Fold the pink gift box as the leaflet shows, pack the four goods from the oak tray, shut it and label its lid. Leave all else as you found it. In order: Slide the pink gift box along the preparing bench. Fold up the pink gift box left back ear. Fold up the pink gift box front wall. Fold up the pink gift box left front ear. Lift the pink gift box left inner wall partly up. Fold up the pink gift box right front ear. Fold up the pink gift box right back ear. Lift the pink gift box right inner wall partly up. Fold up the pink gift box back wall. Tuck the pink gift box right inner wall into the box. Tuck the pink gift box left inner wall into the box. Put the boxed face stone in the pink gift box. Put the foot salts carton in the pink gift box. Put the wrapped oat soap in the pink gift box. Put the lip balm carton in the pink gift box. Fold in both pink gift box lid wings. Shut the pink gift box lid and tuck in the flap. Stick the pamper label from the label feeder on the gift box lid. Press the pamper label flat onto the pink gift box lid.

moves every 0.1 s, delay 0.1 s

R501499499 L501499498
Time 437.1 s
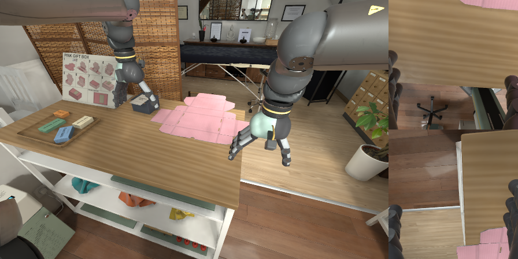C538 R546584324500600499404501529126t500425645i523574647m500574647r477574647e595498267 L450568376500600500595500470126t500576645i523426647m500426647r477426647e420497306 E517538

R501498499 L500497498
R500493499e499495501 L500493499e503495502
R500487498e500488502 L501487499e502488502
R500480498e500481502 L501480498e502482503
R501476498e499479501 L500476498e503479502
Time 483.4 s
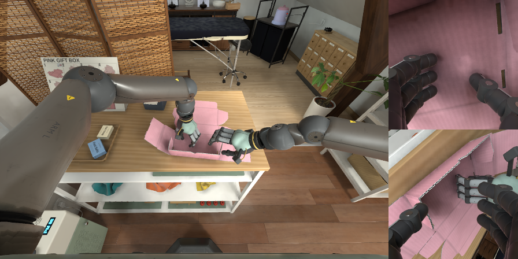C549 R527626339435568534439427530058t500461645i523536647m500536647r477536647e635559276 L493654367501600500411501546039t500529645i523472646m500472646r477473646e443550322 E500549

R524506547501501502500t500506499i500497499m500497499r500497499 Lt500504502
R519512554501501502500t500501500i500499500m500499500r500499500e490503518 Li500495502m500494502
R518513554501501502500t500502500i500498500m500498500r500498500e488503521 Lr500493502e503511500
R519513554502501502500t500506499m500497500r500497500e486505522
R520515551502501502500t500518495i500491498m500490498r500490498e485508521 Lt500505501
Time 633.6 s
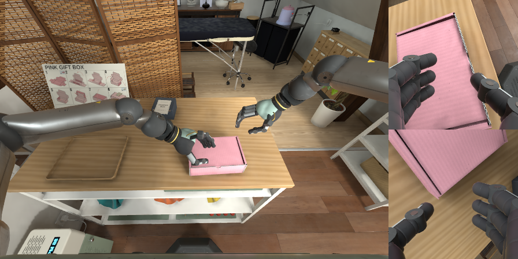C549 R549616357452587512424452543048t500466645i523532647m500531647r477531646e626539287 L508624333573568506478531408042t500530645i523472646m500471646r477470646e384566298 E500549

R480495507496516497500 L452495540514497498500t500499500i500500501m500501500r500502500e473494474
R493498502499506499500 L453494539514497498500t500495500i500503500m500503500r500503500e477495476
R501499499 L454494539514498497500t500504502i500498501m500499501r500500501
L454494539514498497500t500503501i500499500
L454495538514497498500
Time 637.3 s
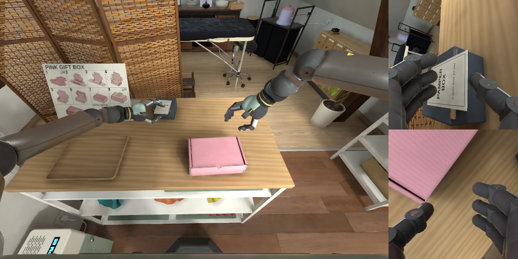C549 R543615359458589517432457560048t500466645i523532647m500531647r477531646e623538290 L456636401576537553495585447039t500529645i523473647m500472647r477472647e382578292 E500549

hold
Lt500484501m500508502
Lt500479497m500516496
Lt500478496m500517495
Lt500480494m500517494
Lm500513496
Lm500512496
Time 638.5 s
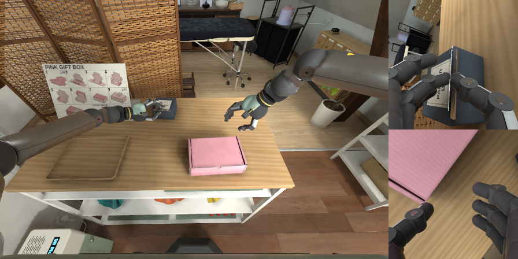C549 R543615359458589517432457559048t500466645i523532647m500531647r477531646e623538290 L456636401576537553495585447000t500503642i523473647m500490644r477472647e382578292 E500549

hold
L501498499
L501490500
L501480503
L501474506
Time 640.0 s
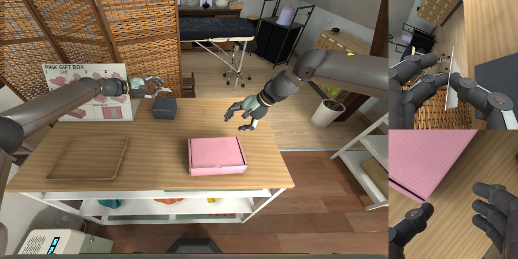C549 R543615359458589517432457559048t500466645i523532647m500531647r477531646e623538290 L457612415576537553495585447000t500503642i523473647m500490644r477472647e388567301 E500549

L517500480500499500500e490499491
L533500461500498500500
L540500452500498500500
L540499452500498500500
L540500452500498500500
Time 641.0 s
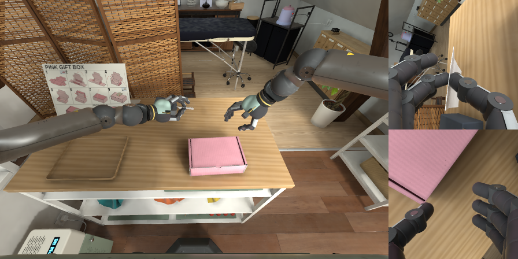C549 R543615360458589517432457560048t500466645i523532647m500531647r477531646e623538291 L494612373572537559500585447000t500503642i523473647m500490644r477472647e378572290 E500549

L540500453500498500500e511511508
L539500454500498500500e514513510
L540500454501498500500e520516513
L540500453501497500500e525520515
L539500454e530523515
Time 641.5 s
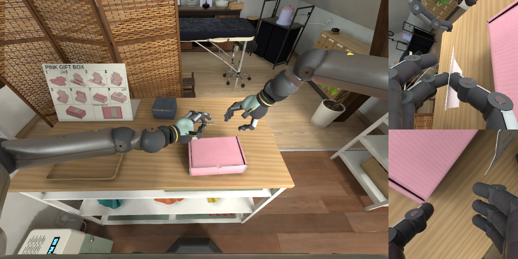C549 R543615360458589517432457559048t500466645i523532647m500531647r477531646e623538291 L513612351569537562502585447000t500503642i523473647m500490644r477472647e384578294 E500549

L537502457500498500500e534524515
L529509472500498500500e529524510
L518515490
L508516498499499500500
R497500499 L502513498498500499500
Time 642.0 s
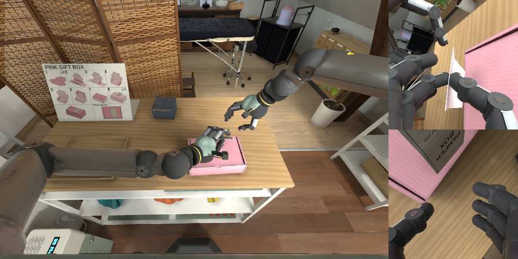C549 R543615360458589517432457559048t500466645i523532647m500531647r477531646e622537291 L528617337567538564503585447000t500503642i523473647m500490644r477472647e398590300 E500549

R490504500 L499513495497500499500
R482509501 L499514491496500500500
R478512502 L500514491496500500500
R477513502 L500513492496500500500
R477512502e484503515 L500514493496500500500e501502499
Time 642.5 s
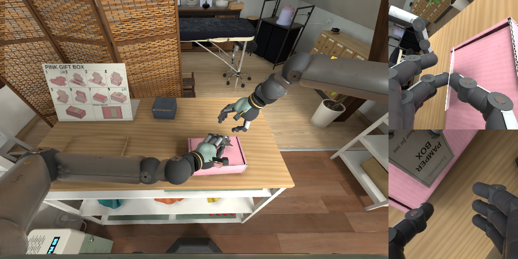C549 R536619361458589517432457560048t500466645i523532647m500531647r477531646e619539295 L528625334567541561504581441000t500503642i523473647m500490644r477472647e399594298 E500549

R480511501500500500500e484502514 L499512494497500500500
R487506500 L499507496
R495502499
hold
hold
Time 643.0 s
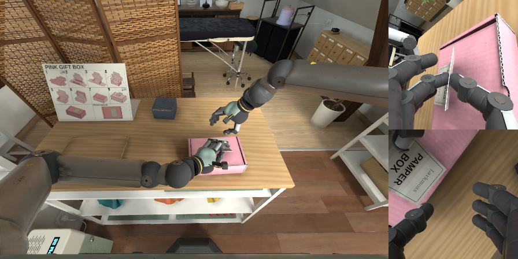C549 R529624361458589517432457560048t500466645i523532647m500531647r477531646e614540300 L528629332567544560504579439000t500503642i523473647m500490644r477472647e399595297 E500549

L500499499
hold
hold
hold
R488502487 L500499498500499500500
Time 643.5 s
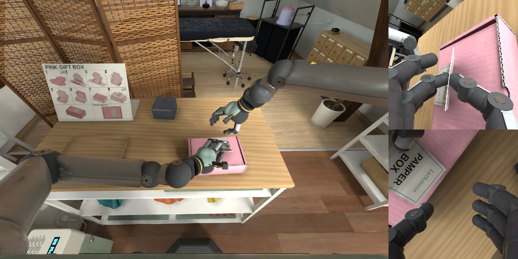C549 R529624361458589517432457560048t500466645i523532647m500531647r477531646e614540300 L528629332567544560504579439000t500503642i523473647m500490644r477472647e399595297 E500549

R478506476 L500499497500498500500
R480509479 L500499496500498500500
R489510490 L499500497500498500500
R496512496
R499512498
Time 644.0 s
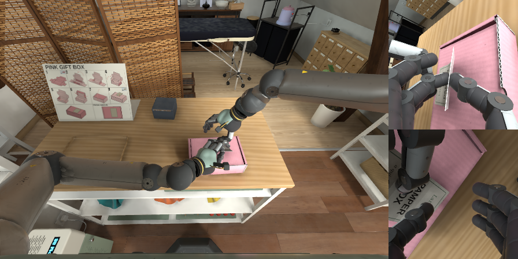C549 R522629354458589517432457559048t500466645i523532647m500531647r477531646e612543302 L528629331565544562505579438000t500503642i523473647m500490644r477472647e401597297 E500549

R501510499
R500509498
R500508499
R499509499
R499509500t500498501
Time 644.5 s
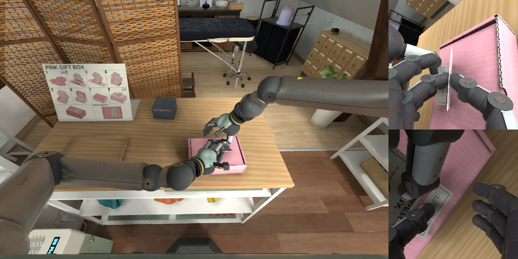C549 R522633354459590517432457560045t500469644i523532647m500531647r477531646e612545302 L528629332565544562505579439000t500503642i523473647m500490644r477472647e400597297 E500549

L500499499500500499500
Rt500495503
Rt500494503
Rt500493503
Rt500492503 Lt500509503m500495499
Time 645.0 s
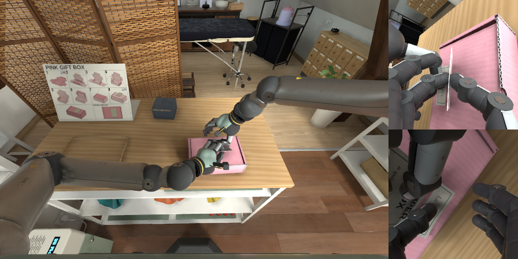C549 R522633355459590516432458560043t500471643i523532647m500531647r477531646e612546303 L528629332565543562506579439000t500503642i523473647m500490644r477472647e400597298 E500549

Rt500491503 Lt500521504m500493498
Rt500490503 Lt500522504m500492498
Rt500490503 Lt500523504m500491499
Rt500490503 Lt500523502m500488501
Rt500489503 Lt500515502m500488502
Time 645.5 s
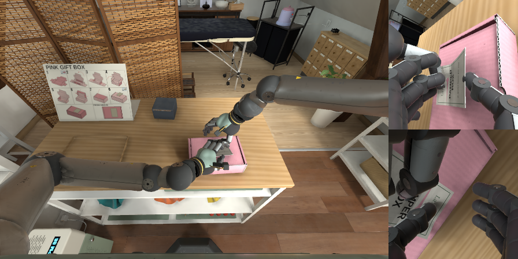C549 R522633355459590516432458560044t500470644i523532647m500531647r477531646e612545303 L528629332565543562506579439025t500524646i523473647m500481642r477472647e401597298 E500549

Rt500488503 Lt500503501
Lt500490500
Rt500488503
Rt500487502 Lt500492499
hold
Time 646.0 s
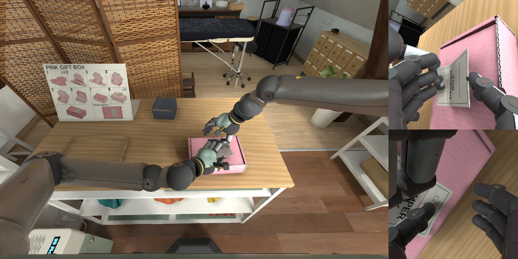C549 R522632355459590517432458560045t500469645i523532647m500531647r477531646e612545303 L528629332565543562506579439036t500525647i523473647m500471644r477472647e401597298 E500549

Rt500486502 Lt500497500
Lt500496500
Lt500496500
Rt500486502 Lt500496500
Rt500485502 Lt500496500
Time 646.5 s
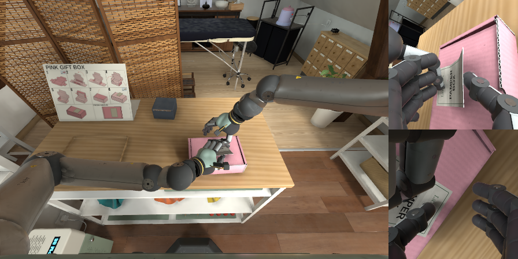C549 R522632355459590517432458560045t500468645i523532647m500531647r477531646e611545303 L528629332565543562506579439030t500519647i523473647m500471644r477472647e401597298 E500549

L499500501
hold
hold
hold
L500498496
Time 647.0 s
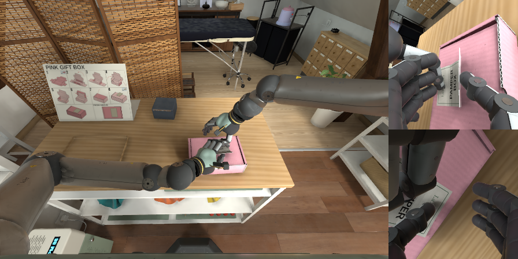C549 R522632355459590517432458560046t500468645i523532647m500531647r477531646e611545303 L528629332565543562506579439028t500517647i523473647m500471644r477472647e401597298 E500549

L500497493
L500497491
L500497491m500500501
L500497492498500500500m500500502
L501498492496500500500m500500502
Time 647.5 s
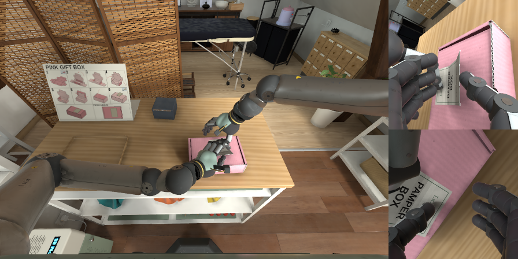C549 R522632355459590517432458560046t500468645i523532647m500531647r477531646e612545303 L528628328565544561506578438028t500517647i523473647m500471645r477472647e401598297 E500549

L501498492495500500500
L500498490494500500500m500500501
L498496489493500499500e498493504
Rt500486501e500503500 L494494490492500499500e495490504
L481488494491500500500e484482502
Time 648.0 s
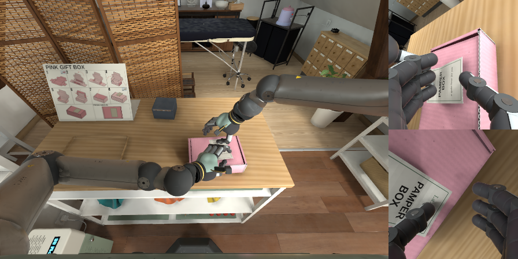C549 R522632355459590517432458560046t500468645i523532647m500531647r477531646e611545303 L528626323566549557507571430029t500517647i523473647m500470646r477472647e400596298 E500549

L466484500491500500500e472469498
L454483508490500500500e461458493
Rt500486502 L448483515489500500500e456456484
L447484519489500500500e456459476
L447484520489500499500e459463469
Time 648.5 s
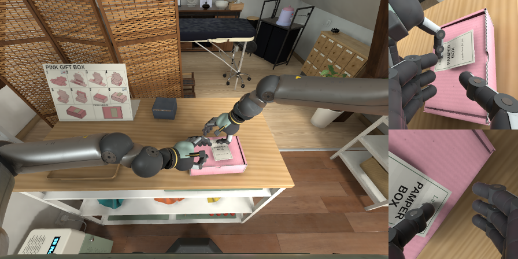C549 R522632355459590517432458560046t500467644i523532647m500531647r477531646e611544303 L507618327566558547507558419028t500517647i523473647m500470646r477472647e385580294 E500549

L449484519490500499500e466468467
Rt500487502 L452484519491500500500
L471490511494500500500
L491496504
hold
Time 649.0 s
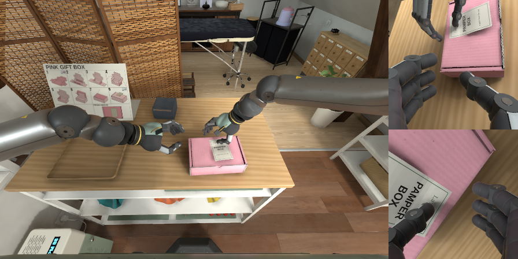C549 R522632355459590517432458559046t500467644i523532647m500531647r477531646e612544303 L485611335567564538508545411028t500517647i523473647m500470646r477472647e368565279 E500549

Rt500487503 L502500500
R501509498
Rt500488503
hold
L502501500
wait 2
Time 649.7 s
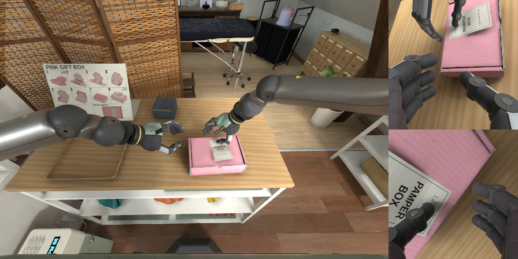C549 R522632355459590517432458560046t500468645i523532647m500531647r477531646e612544303 L486612335567564539508545411028t500517647i523473647m500470646r477472647e368565279 E500549

hold
R501502500
R503495502t500488502
R511493504
R518495504t500493500
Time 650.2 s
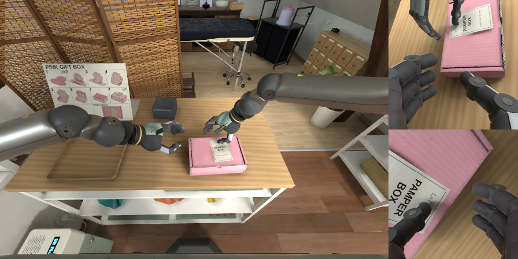C549 R523631355459590516432458560053t500461646i523532647m500531647r477531646e612544302 L486612335567564538508545411028t500517647i523473647m500470646r477472647e368565279 E500549

R516501502t500498500
R508507500t500507499
R503510499t500509498
R501510500t500508498
R498503500t500506499
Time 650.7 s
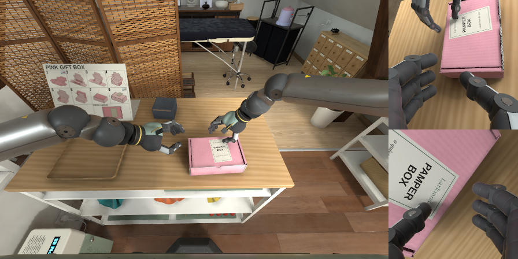C549 R528632357459590516432458560049t500465645i523532647m500531647r477531646e615545301 L486612335567564539508546411028t500517647i523473647m500470646r477472647e368565280 E500549

R496493496
R491488483t500501501
R488488471t500499501e503492496 L500498497
R489497472e502497498
R493505480t500498500
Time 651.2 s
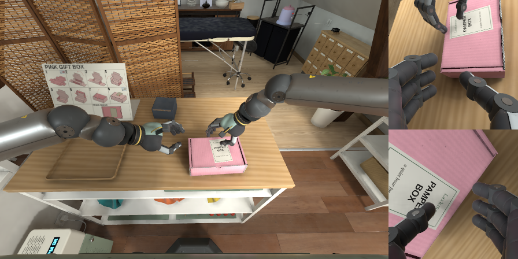C549 R524628349459589517432457559046t500468645i523532647m500531647r477531646e616543298 L486611334567564538508545411028t500517647i523473647m500470646r477472647e368565278 E500549

R497511490
R500511498t500499500
R500510500
R500507498
R500500498t500498501
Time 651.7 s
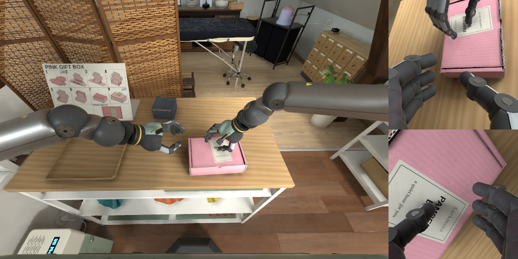C549 R523633345459590517432457560045t500469644i523532647m500531647r477531646e616545299 L486611334567564538508545411028t500517647i523473647m500470646r477472647e368565279 E500549

R500492497
R501487486t500496501
R502488475t500499500
R503497475e509498492
R503505482
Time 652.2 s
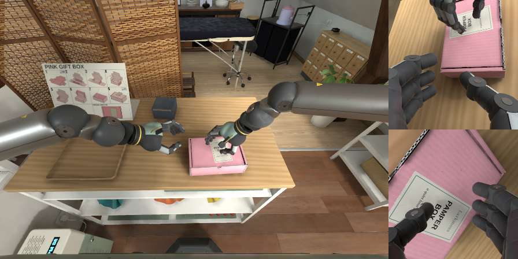C549 R524629338459589517432457559047t500466645i523532647m500531647r477531646e619544296 L486611334567564538508545411028t500517647i523473647m500470646r477472647e368565278 E500549

R501510491
R500511497
R500509499
R501508499
R500507499
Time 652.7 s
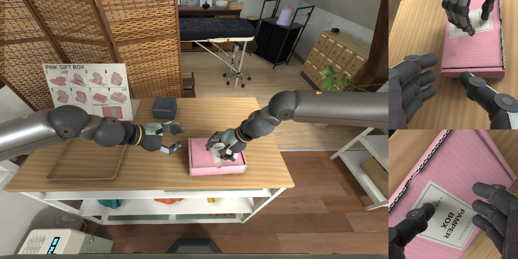C549 R524633335459590517432457559045t500469644i523532647m500531647r477531646e620546295 L486612334567564538508545411028t500517647i523473647m500470646r477472647e368565279 E500549

Rt500496501
Rt500495502
Rt500494502
R500502500t500492502i500501499m500501500r500501500 L498499500t500506498i500506500m500509500r500507500
R501486500t500487502i500505499m500505500r500505500 L488495501t500510498i500503500m500505500r500504500
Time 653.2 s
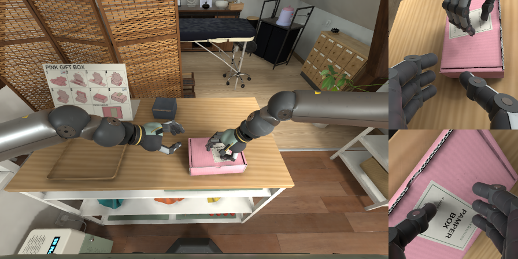C549 R524634336459590516432458560044t500470643i523532647m500531647r477531646e620546296 L486612335567564538508545411028t500517647i523473647m500471646r477472647e368565279 E500549

R507469501t500482502i500508500m500508500r500508500 L477490503t500513499i500498500m500500501r500499500
R523462505i500511500m500511500r500511500e519482478 L471487502t500513499i500493500m500493500r500493500
R542467507t500490500i500511500m500512500r500512500e525487469 L472487500t500513500i500490500m500490500r500489500
R552471509t500493499i500510500m500511500r500511500e525493466 L484492500t500513500i500489500m500489500r500488500
R554474511t500496499m500507500r500507500e523496467 L496497501t500513500i500488500m500488500r500488500
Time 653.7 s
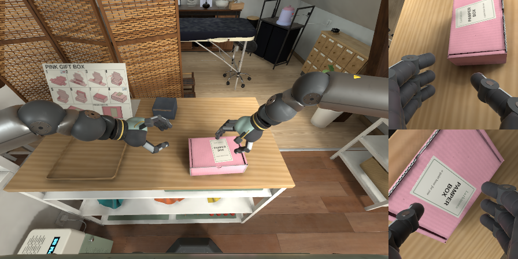C549 R537618338459589517432457559074t500453646i523544647m500544647r477544647e628540287 L474607336567564539508546411047t500533645i523468647m500468647r477468647e363561269 E500549

R554476513e518497471 L501500501t500513500i500488500m500488500r500488500
R554475513e513496475 Lt500513500i500488500m500488500r500488500
R552474512
R549476510
R530484505
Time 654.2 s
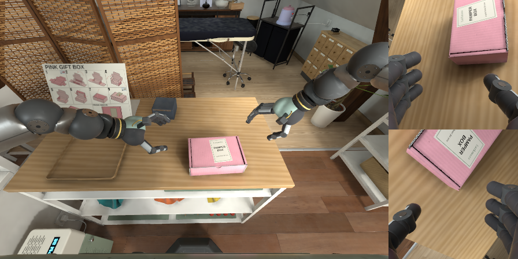C549 R565605345458589517432457559081t500450645i523548647m500549647r477549647e637538270 L473607336567564538508545411079t500549645i523452647m500452647r477452647e362561268 E500549

hold
R500499500 L499500499
hold
hold
hold
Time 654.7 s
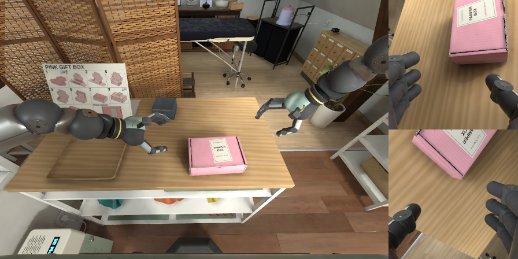C549 R571602346458589517432457560081t500450645i523548647m500549647r477549647e638538268 L473607336567564538508545411081t500551645i523451647m500451647r477451647e362561268 E500549

L500499498
L499498498
hold
hold
hold
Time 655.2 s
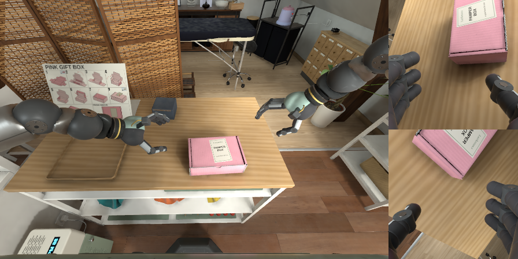C549 R571602346458589517432457560081t500450645i523548647m500549647r477549647e638538268 L473606336567564538508545411081t500551645i523451647m500451647r477451647e361560268 E500549

hold
hold
hold
hold
hold
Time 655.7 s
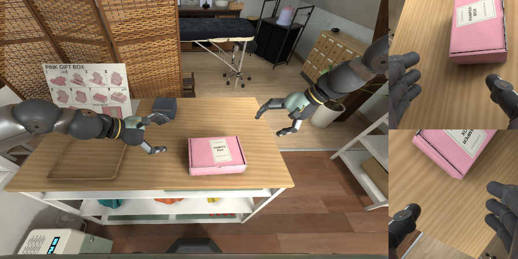C549 R571602346458589517432457560081t500450645i523548647m500549647r477549647e638538268 L473606336567564538508545411081t500551645i523451647m500451647r477451647e361560268 E500549

hold
hold
hold
hold
hold
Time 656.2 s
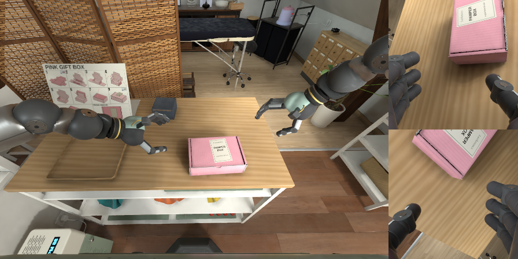C549 R571602346458589517432457560081t500450645i523548647m500549647r477549647e638538268 L473606336567564538508545411081t500551645i523451647m500451647r477451647e361560268 E500549

done
